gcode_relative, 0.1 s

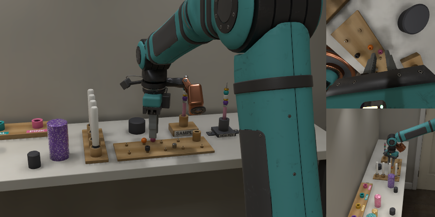R 768 103 800, 0 0 -100, 96 -26 0, 26. Camera -273 253 1256, 93 -16 -34, -16 -99 2

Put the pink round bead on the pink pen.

G91 G1 X0.0 Y0.0 Z-3.8
